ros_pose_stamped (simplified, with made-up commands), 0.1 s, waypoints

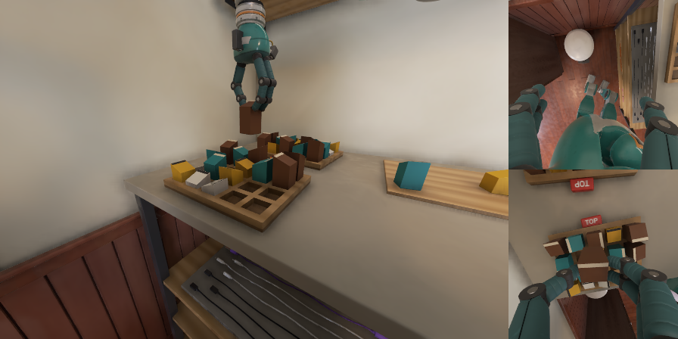R 574 -221 986, 0 0 -100, -94 -35 0, 33, tips 0 -25 145, 12 25 147, -12 25 147. L 299 165 1066, 1 0 -100, 32 -95 0, 126, tips 0 75 145, 12 -74 147, -12 -74 147. Base. Head -26 20. Camera 183 -41 978, 85 -41 -34, -44 -90 0
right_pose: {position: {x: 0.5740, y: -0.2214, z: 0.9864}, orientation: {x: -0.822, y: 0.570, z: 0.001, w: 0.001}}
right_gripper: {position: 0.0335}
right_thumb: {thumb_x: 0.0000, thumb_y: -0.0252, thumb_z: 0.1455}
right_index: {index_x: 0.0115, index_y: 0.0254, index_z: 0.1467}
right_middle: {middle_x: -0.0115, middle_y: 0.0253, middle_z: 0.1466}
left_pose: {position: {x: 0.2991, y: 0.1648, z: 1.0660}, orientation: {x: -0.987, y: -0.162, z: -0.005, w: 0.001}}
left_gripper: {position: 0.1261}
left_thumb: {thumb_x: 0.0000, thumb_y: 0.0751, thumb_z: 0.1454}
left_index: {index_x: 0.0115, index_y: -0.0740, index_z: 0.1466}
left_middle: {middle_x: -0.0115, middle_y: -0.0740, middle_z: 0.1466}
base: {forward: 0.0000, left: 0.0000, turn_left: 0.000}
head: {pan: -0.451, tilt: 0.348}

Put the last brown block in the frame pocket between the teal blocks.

right_pose: {position: {x: 0.5972, y: -0.1737, z: 0.9298}, orientation: {x: -0.857, y: 0.515, z: 0.001, w: 0.001}}
right_gripper: {position: 0.0185}
right_thumb: {thumb_x: 0.0000, thumb_y: -0.0154, thumb_z: 0.1428}
right_index: {index_x: 0.0115, index_y: 0.0177, index_z: 0.1447}
right_middle: {middle_x: -0.0115, middle_y: 0.0188, middle_z: 0.1451}
left_pose: {position: {x: 0.2991, y: 0.1652, z: 1.0660}, orientation: {x: -0.986, y: -0.164, z: -0.005, w: 0.000}}
head: {pan: -0.451, tilt: 0.345}
